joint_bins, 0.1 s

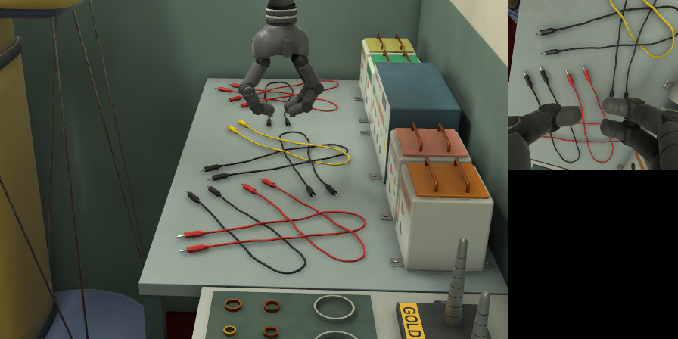R joints 103 46 -126 122 -66 -9 144, 609 -288 163, 2 -8 -100, 95 32 -1, 23, tips 0 -26 159, 15 20 160, -15 20 160. Torso joints 884. Base. Camera 671 -1642 682, -8 90 -43, 100 8 0

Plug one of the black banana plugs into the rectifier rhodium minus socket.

128 129 128 128 128 128 127 32 128 125 129 128 131 129 128 131 129 128 128 138 131
